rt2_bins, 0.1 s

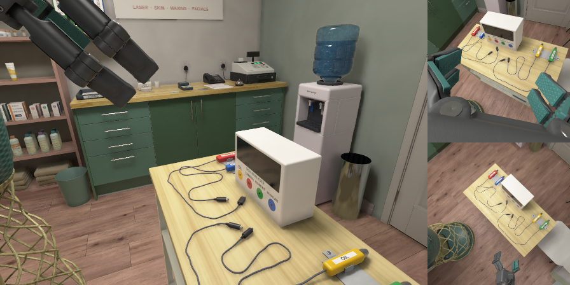R 651 -299 475, 40 66 -64, 57 -72 -39, 112. Camera 750 -568 483, 2 93 -37, 100 -3 -3

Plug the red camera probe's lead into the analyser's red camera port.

0 128 128 128 128 128 128 91
